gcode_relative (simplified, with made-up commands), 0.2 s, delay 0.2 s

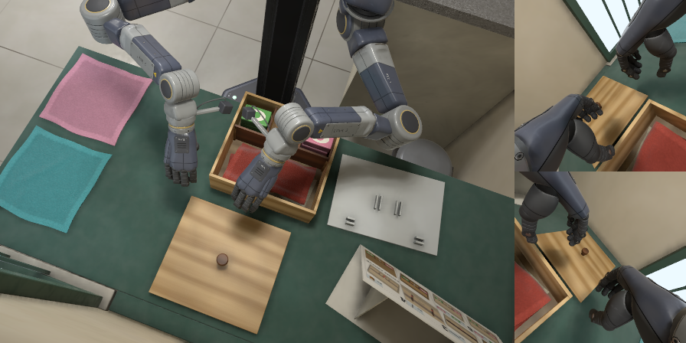R 568 -68 152, 0 0 -100, 94 33 0, 34, tips 15 23 125, 21 71 126, 4 71 125, -12 72 122, -28 74 109. L 570 87 161, 1 0 -100, -94 35 -1, 60, tips 15 -9 125, 21 -84 125, 4 -84 125, -13 -85 122, -27 -87 109. Base. Camera 891 154 1130, -36 -6 -93, -33 94 7

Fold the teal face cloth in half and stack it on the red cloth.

T1 G91 G1 X6.2 Y-32.3 Z-2.7 A0.0 B0.0 C0.0 S43.7
T1 M100 (thumb) -0.1 -3.0 0.0
T1 M100 (index) 0.0 2.0 0.0
T1 M100 (middle) 0.0 1.3 0.0
T1 M100 (ring) 0.0 2.1 0.0
T1 M100 (little) 0.0 3.1 0.0
T2 G91 G1 X6.7 Y-32.5 Z-3.8 A0.1 B-0.4 C-0.5 S58.0
T2 M100 (thumb) -0.1 0.7 0.0
T2 M100 (index) 0.0 1.2 0.0
T2 M100 (middle) -1.0 0.1 -0.4
